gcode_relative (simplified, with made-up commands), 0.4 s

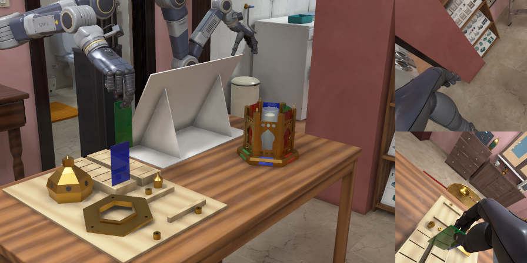R 445 -518 222, 11 -2 -99, 99 -12 11, 0, tips 15 39 124, 24 52 126, 6 52 125, -10 41 58, -22 40 53. L 243 548 172, 0 0 -100, -50 -86 0, 96, tips 15 12 123, 21 -106 124, 4 -106 125, -13 -107 122, -28 -104 102. Base. Camera 1216 -1415 553, -50 80 -33, 85 53 1

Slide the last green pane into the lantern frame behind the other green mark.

T1 G91 G1 X25.3 Y97.0 Z47.2 A-0.3 B0.1 C7.7 S0.0
T1 M100 (ring) 0.1 0.7 -1.4
T1 M100 (little) -0.4 0.8 -1.7
T2 G91 G1 X0.3 Y0.3 Z-0.2
